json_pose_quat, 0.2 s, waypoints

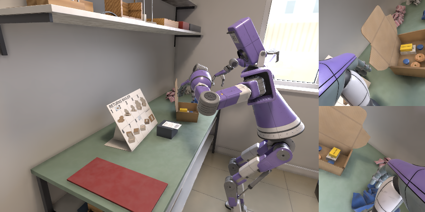R 350 -390 1049, 0 1 -100, 100 8 0, 59, tips 15 10 124, 21 84 125, 4 84 125, -12 84 122. L 453 141 1053, 0 0 -100, -88 47 0, 96, tips 15 12 123, 21 -106 124, 4 -106 125, -12 -107 121. Base. Camera 84 1281 1410, 43 -84 -34, -89 -46 2
{"right": {"position": [0.350, -0.390, 1.049], "rotation": [0.002, -0.679, -0.734, -0.002], "gripper": 0.059, "thumb": [0.015, 0.010, 0.124], "index": [0.021, 0.084, 0.125], "middle": [0.004, 0.084, 0.125], "ring": [-0.012, 0.084, 0.122]}, "left": {"position": [0.453, 0.141, 1.053], "rotation": [0.002, -0.512, 0.859, 0.001], "gripper": 0.096, "thumb": [0.015, 0.012, 0.123], "index": [0.021, -0.106, 0.124], "middle": [0.004, -0.106, 0.125], "ring": [-0.012, -0.107, 0.121]}, "base": [0.000, 0.000, 0.000]}

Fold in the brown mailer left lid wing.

{"right": {"position": [0.351, -0.390, 1.050], "rotation": [0.000, -0.677, -0.736, -0.003], "gripper": 0.060, "thumb": [0.015, 0.009, 0.124], "middle": [0.004, 0.084, 0.126]}, "left": {"position": [0.453, 0.142, 1.053], "rotation": [0.002, -0.513, 0.858, 0.003], "thumb": [0.015, 0.013, 0.123], "middle": [0.004, -0.106, 0.126], "ring": [-0.012, -0.105, 0.122]}, "base": [0.008, -0.067, 0.076]}
